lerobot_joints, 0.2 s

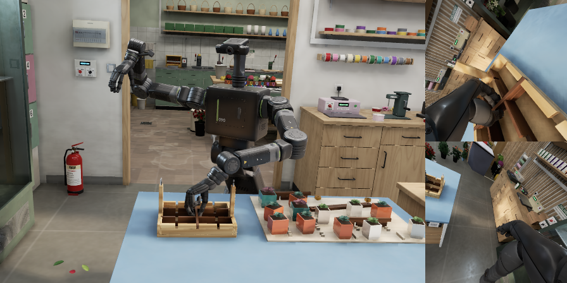R joints 123 87 -71 110 -85 103 -157, 326 -439 410, 0 0 -100, 100 0 0, 96, tips 15 -12 123, 21 106 124, 4 106 125, -13 107 122, -28 104 102. L joints 73 33 -83 72 79 -41 -28, 623 137 39, 25 12 -96, -50 86 -3, 7, tips 15 -34 125, 24 -56 126, 6 -55 127, -10 -41 60, -21 -40 55. Torso joints 328. Base. Camera 1755 765 657, -86 -44 -26, -46 88 5
{"right_j1.pos": 123.0, "right_j2.pos": 87.3, "right_j3.pos": -70.9, "right_j4.pos": 110.0, "right_j5.pos": -85.5, "right_j6.pos": 103.2, "right_j7.pos": -156.8, "right_grip.pos": 100, "right_thumb_x.pos": 14.9, "right_thumb_y.pos": -12.0, "right_thumb_z.pos": 123.1, "right_index_x.pos": 21.1, "right_index_y.pos": 105.6, "right_index_z.pos": 124.2, "right_middle_x.pos": 3.9, "right_middle_y.pos": 106.3, "right_middle_z.pos": 125.3, "right_ring_x.pos": -12.5, "right_ring_y.pos": 106.7, "right_ring_z.pos": 121.6, "right_little_x.pos": -28.2, "right_little_y.pos": 104.4, "right_little_z.pos": 102.2, "left_j1.pos": 72.9, "left_j2.pos": 33.1, "left_j3.pos": -82.9, "left_j4.pos": 71.6, "left_j5.pos": 78.5, "left_j6.pos": -41.2, "left_j7.pos": -27.6, "left_grip.pos": 7, "left_thumb_x.pos": 15.3, "left_thumb_y.pos": -34.2, "left_thumb_z.pos": 125.4, "left_index_x.pos": 24.2, "left_index_y.pos": -56.0, "left_index_z.pos": 126.1, "left_middle_x.pos": 6.2, "left_middle_y.pos": -55.5, "left_middle_z.pos": 126.7, "left_ring_x.pos": -10.3, "left_ring_y.pos": -41.5, "left_ring_z.pos": 59.7, "left_little_x.pos": -21.3, "left_little_y.pos": -40.0, "left_little_z.pos": 54.5, "t1.pos": 327.8, "forward.pos": 0.0, "left.pos": 0.0, "turn_left.pos": 0.0}

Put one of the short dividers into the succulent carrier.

{"right_j1.pos": 123.1, "right_j2.pos": 87.3, "right_j3.pos": -70.8, "right_j4.pos": 110.0, "right_j5.pos": -85.4, "right_j6.pos": 103.3, "right_j7.pos": -156.8, "right_grip.pos": 100, "right_thumb_x.pos": 14.9, "right_thumb_y.pos": -12.0, "right_thumb_z.pos": 123.1, "right_index_x.pos": 21.1, "right_index_y.pos": 105.6, "right_index_z.pos": 124.3, "right_middle_x.pos": 3.9, "right_middle_y.pos": 106.3, "right_middle_z.pos": 125.3, "right_ring_x.pos": -12.6, "right_ring_y.pos": 106.7, "right_ring_z.pos": 121.6, "right_little_x.pos": -28.2, "right_little_y.pos": 104.3, "right_little_z.pos": 102.2, "left_j1.pos": 74.5, "left_j2.pos": 33.8, "left_j3.pos": -83.0, "left_j4.pos": 73.0, "left_j5.pos": 78.9, "left_j6.pos": -42.5, "left_j7.pos": -26.6, "left_grip.pos": 12, "left_thumb_x.pos": 15.3, "left_thumb_y.pos": -31.7, "left_thumb_z.pos": 125.3, "left_index_x.pos": 24.2, "left_index_y.pos": -59.0, "left_index_z.pos": 126.1, "left_middle_x.pos": 6.2, "left_middle_y.pos": -58.5, "left_middle_z.pos": 126.6, "left_ring_x.pos": -10.5, "left_ring_y.pos": -41.7, "left_ring_z.pos": 59.4, "left_little_x.pos": -20.4, "left_little_y.pos": -40.1, "left_little_z.pos": 55.2, "t1.pos": 327.5, "forward.pos": 0.0, "left.pos": -0.1, "turn_left.pos": 0.0}
